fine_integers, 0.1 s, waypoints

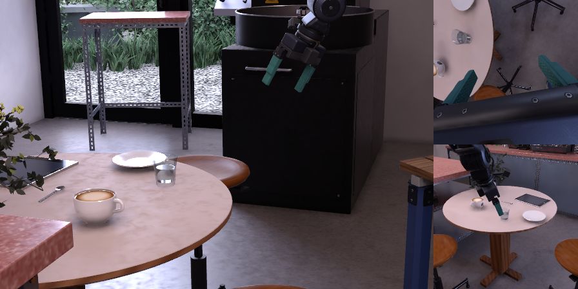R 579 433 246, 30 34 -89, 24 -93 -28, 110. Camera -961 1366 572, 87 -42 -26, -44 -90 -2
57902,43335,24556,-27630,-2679,-4874,11000

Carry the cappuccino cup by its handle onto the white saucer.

53432,56677,22820,-27238,-4163,-4685,11000
